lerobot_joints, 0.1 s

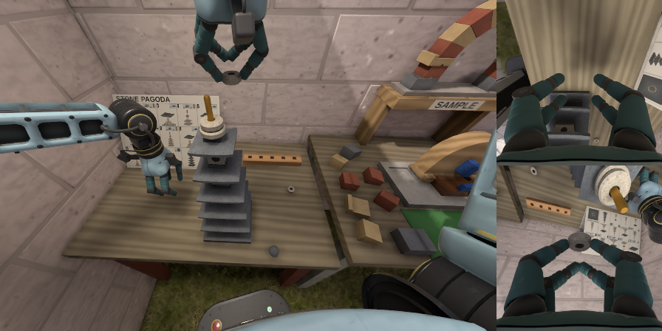R joints 146 24 -98 89 115 -95 -25, 446 -61 1163, 47 -1 -88, 1 100 0, 27, tips 19 -21 130, 19 22 131, -19 6 126, -19 -5 126. L joints 124 32 -127 101 -63 70 39, 473 140 849, 0 0 -100, 96 -27 0, 40, tips 18 28 131, 19 -28 131, -19 -28 131, -19 28 131. Torso joints 553. Base. Camera 131 -18 1252, 66 -16 -73, -23 -97 0
{"right_j1.pos": 145.8, "right_j2.pos": 24.0, "right_j3.pos": -97.6, "right_j4.pos": 89.2, "right_j5.pos": 114.8, "right_j6.pos": -94.6, "right_j7.pos": -25.0, "right_grip.pos": 24, "right_thumb_x.pos": 18.9, "right_thumb_y.pos": -20.6, "right_thumb_z.pos": 130.4, "right_index_x.pos": 18.6, "right_index_y.pos": 22.3, "right_index_z.pos": 131.2, "right_middle_x.pos": -18.6, "right_middle_y.pos": 5.6, "right_middle_z.pos": 125.8, "right_ring_x.pos": -18.6, "right_ring_y.pos": -5.5, "right_ring_z.pos": 126.1, "left_j1.pos": 124.3, "left_j2.pos": 31.5, "left_j3.pos": -127.3, "left_j4.pos": 100.6, "left_j5.pos": -63.0, "left_j6.pos": 69.6, "left_j7.pos": 38.8, "left_grip.pos": 36, "left_thumb_x.pos": 18.1, "left_thumb_y.pos": 27.7, "left_thumb_z.pos": 130.9, "left_index_x.pos": 18.6, "left_index_y.pos": -28.3, "left_index_z.pos": 131.4, "left_middle_x.pos": -18.6, "left_middle_y.pos": -27.5, "left_middle_z.pos": 130.7, "left_ring_x.pos": -18.6, "left_ring_y.pos": 27.7, "left_ring_z.pos": 130.7, "t1.pos": 552.6, "forward.pos": 0.0, "left.pos": 0.0, "turn_left.pos": 0.0}

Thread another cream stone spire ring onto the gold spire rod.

{"right_j1.pos": 149.5, "right_j2.pos": 17.0, "right_j3.pos": -94.8, "right_j4.pos": 82.5, "right_j5.pos": 119.0, "right_j6.pos": -98.5, "right_j7.pos": -23.1, "right_grip.pos": 11, "right_thumb_x.pos": 18.8, "right_thumb_y.pos": -1.6, "right_thumb_z.pos": 123.4, "right_index_x.pos": 18.6, "right_index_y.pos": -8.6, "right_index_z.pos": 117.2, "right_middle_x.pos": -18.6, "right_middle_y.pos": -5.8, "right_middle_z.pos": 119.2, "right_ring_x.pos": -18.6, "right_ring_y.pos": 5.7, "right_ring_z.pos": 120.1, "left_j1.pos": 124.3, "left_j2.pos": 31.6, "left_j3.pos": -127.3, "left_j4.pos": 100.6, "left_j5.pos": -63.1, "left_j6.pos": 69.5, "left_j7.pos": 38.8, "left_grip.pos": 36, "left_thumb_x.pos": 18.1, "left_thumb_y.pos": 28.4, "left_thumb_z.pos": 130.9, "left_index_x.pos": 18.6, "left_index_y.pos": -28.7, "left_index_z.pos": 131.4, "left_middle_x.pos": -18.6, "left_middle_y.pos": -27.9, "left_middle_z.pos": 130.7, "left_ring_x.pos": -18.6, "left_ring_y.pos": 28.0, "left_ring_z.pos": 130.7, "t1.pos": 552.7, "forward.pos": 0.0, "left.pos": 0.0, "turn_left.pos": 0.0}
